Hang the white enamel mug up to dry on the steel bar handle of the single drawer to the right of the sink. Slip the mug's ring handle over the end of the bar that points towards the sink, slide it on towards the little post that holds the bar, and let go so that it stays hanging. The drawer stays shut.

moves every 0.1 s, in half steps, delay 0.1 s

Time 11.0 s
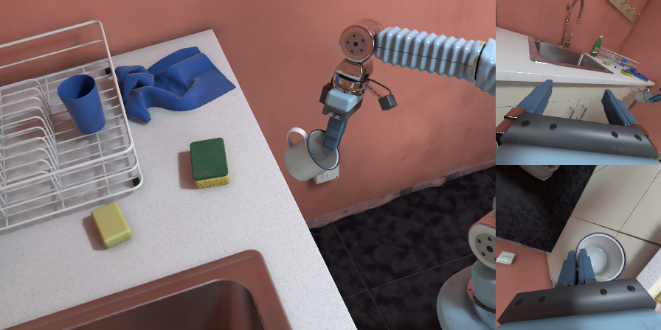C548 R513734470473592472463463415009e598683448 L571700302402508521519484597094e693707335

R469538518508460506500
R466536515507460507500
R463532512507462507500
R462528510506462506500
R461524508506462506500
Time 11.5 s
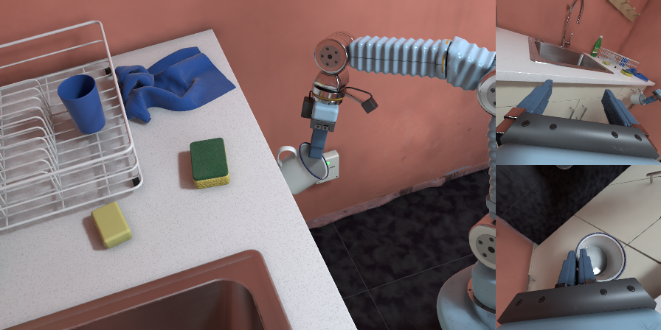C548 R505744474479593470496468405009e588687459 L571700302402508521519484597094e693707335

R461520505504464508500
R460514499503472507500
R462510496502482504500
R472506496
R483500496
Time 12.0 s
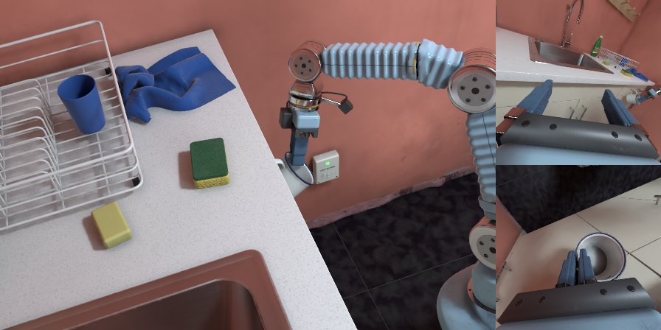C548 R494750474483593468521472406009e579691466 L571700302402508521519484597094e693707335

R492496497
hold
hold
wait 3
R502496497
hold
